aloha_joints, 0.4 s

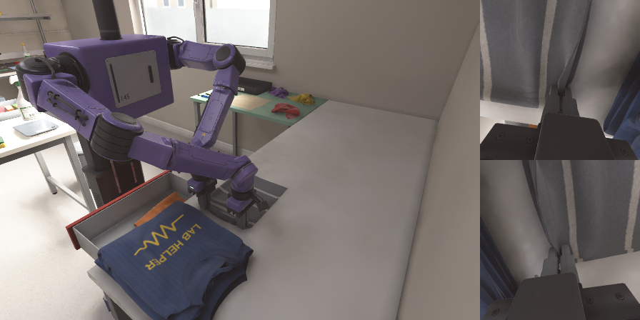R joints 76 10 68 62 -70 -70 -98, 542 -39 795, 0 4 -100, 14 99 4, 8. L joints 95 -4 43 93 -72 -53 99, 378 -18 794, 1 4 -100, -15 -99 -4, 8. Torso joints 825. Base. Camera 843 -617 1416, -41 76 -50, 88 48 0
[1.661, -0.071, 0.757, 1.622, -1.265, -0.918, 1.724, 0.08, 1.329, 0.180, 1.181, 1.087, -1.229, -1.230, -1.709, 0.08, 0.825, 0.000, 0.000, 0.000]

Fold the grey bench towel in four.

[1.654, -0.068, 0.754, 1.616, -1.264, -0.916, 1.716, 0.08, 1.322, 0.170, 1.182, 1.068, -1.227, -1.228, -1.718, 0.04, 0.825, 0.000, 0.000, 0.000]
